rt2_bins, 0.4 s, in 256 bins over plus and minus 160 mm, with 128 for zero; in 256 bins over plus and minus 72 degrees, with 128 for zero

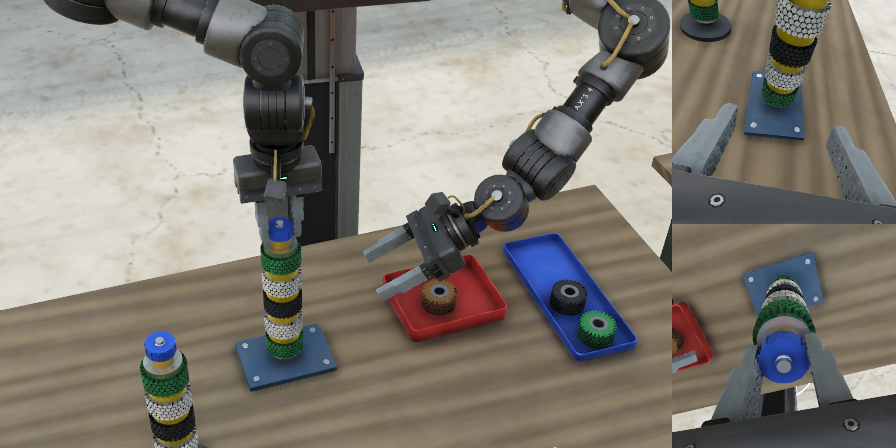R 527 -143 1029, 0 0 -100, 7 -100 0, 35. L 523 5 918, 2 -87 -49, -100 -2 0, 74. Camera 1532 -260 1890, -75 15 -64, 19 98 1

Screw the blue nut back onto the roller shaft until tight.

0 128 128 128 128 128 125 146 128 128 128 128 128 128 82
